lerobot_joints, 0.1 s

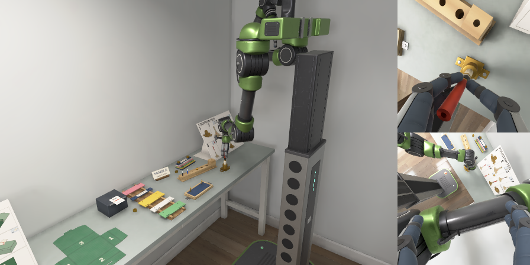R joints 17 81 134 -12 109 0, 246 -234 1629, 10 8 -99, 89 -45 5, 126, tips 0 -75 146, 12 74 147, -12 74 147. L joints -39 10 77 14 -66 145, 428 -72 921, -8 24 -97, 31 -92 -26, 4, tips 0 12 145, 12 -10 147, -12 -9 146. Torso joints 832. Base. Camera -557 1335 1723, 61 -71 -35, -76 -65 -3
{"right_j1.pos": 16.6, "right_j2.pos": 80.9, "right_j3.pos": 134.0, "right_j4.pos": -11.8, "right_j5.pos": 108.9, "right_j6.pos": 0.3, "right_grip.pos": 100, "right_thumb_x.pos": 0.0, "right_thumb_y.pos": -74.9, "right_thumb_z.pos": 145.6, "right_index_x.pos": 11.5, "right_index_y.pos": 73.6, "right_index_z.pos": 146.7, "right_middle_x.pos": -11.5, "right_middle_y.pos": 73.6, "right_middle_z.pos": 146.7, "left_j1.pos": -39.5, "left_j2.pos": 10.0, "left_j3.pos": 76.9, "left_j4.pos": 14.1, "left_j5.pos": -65.6, "left_j6.pos": 144.7, "left_grip.pos": 3, "left_thumb_x.pos": 0.0, "left_thumb_y.pos": 11.9, "left_thumb_z.pos": 145.2, "left_index_x.pos": 11.5, "left_index_y.pos": -9.6, "left_index_z.pos": 146.5, "left_middle_x.pos": -11.5, "left_middle_y.pos": -9.4, "left_middle_z.pos": 146.3, "t1.pos": 832.2, "forward.pos": 0.0, "left.pos": 0.0, "turn_left.pos": 0.0}

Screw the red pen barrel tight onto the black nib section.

{"right_j1.pos": 16.5, "right_j2.pos": 80.9, "right_j3.pos": 134.0, "right_j4.pos": -11.9, "right_j5.pos": 108.8, "right_j6.pos": 0.4, "right_grip.pos": 100, "right_thumb_x.pos": 0.0, "right_thumb_y.pos": -74.8, "right_thumb_z.pos": 145.6, "right_index_x.pos": 11.5, "right_index_y.pos": 73.6, "right_index_z.pos": 146.8, "right_middle_x.pos": -11.5, "right_middle_y.pos": 73.6, "right_middle_z.pos": 146.8, "left_j1.pos": -39.0, "left_j2.pos": 10.5, "left_j3.pos": 76.3, "left_j4.pos": 24.1, "left_j5.pos": -77.3, "left_j6.pos": 109.2, "left_grip.pos": 0, "left_thumb_x.pos": 0.0, "left_thumb_y.pos": 3.5, "left_thumb_z.pos": 141.5, "left_index_x.pos": 11.5, "left_index_y.pos": -3.1, "left_index_z.pos": 143.8, "left_middle_x.pos": -11.5, "left_middle_y.pos": -5.1, "left_middle_z.pos": 143.9, "t1.pos": 832.2, "forward.pos": 0.0, "left.pos": -0.1, "turn_left.pos": 0.0}
